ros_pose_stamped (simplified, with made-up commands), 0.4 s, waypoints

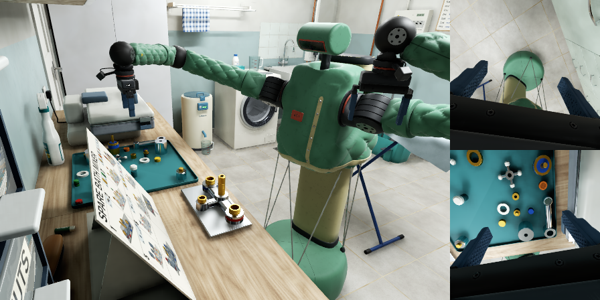R 759 -428 1066, 0 -2 -100, -24 -97 2, 110. L 416 360 1157, -1 0 -100, 50 -86 0, 110. Base. Camera 1227 622 1384, -63 -66 -41, -73 68 2
right_pose: {position: {x: 0.7593, y: -0.4283, z: 1.0663}, orientation: {x: 0.992, y: -0.123, z: -0.001, w: 0.011}}
right_gripper: {position: 0.1100}
left_pose: {position: {x: 0.4160, y: 0.3604, z: 1.1572}, orientation: {x: -0.966, y: -0.260, z: 0.003, w: 0.001}}
left_gripper: {position: 0.1100}
base: {forward: 0.0000, left: 0.0000, turn_left: 0.000}

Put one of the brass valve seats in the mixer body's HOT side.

right_pose: {position: {x: 0.7763, y: -0.4026, z: 1.0405}, orientation: {x: 0.990, y: -0.141, z: -0.001, w: 0.002}}
left_pose: {position: {x: 0.4162, y: 0.3606, z: 1.1570}, orientation: {x: -0.966, y: -0.260, z: 0.003, w: 0.001}}
